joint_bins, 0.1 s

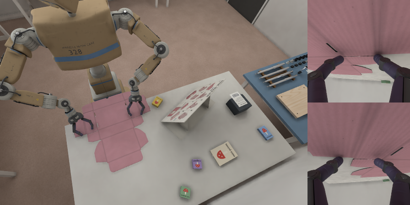R joints 72 39 -117 105 -13 -45 27, 454 -185 20, 61 22 -76, -22 97 11, 61, tips 0 -39 146, 0 38 146. L joints 72 36 -117 105 -15 -47 31, 452 170 20, 61 -21 -77, 21 97 -11, 58, tips 0 38 146, 0 -37 146. Torso joints 519. Base. Camera 918 99 1023, -44 20 -88, 37 93 2

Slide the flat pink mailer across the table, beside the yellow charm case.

129 132 130 126 132 139 126 123 128 128 128 128 128 128 129 130 126 134 132 125 121 121 128 128 128 128 128 128 128 128 128 128
